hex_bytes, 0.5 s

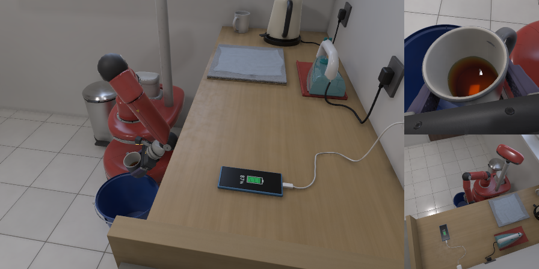R -289 883 919, -71 69 10, -7 -21 98, 78. Camera 1268, 0 61 79, 100 0 0

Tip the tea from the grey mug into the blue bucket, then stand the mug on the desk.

6A37D284957C495663627
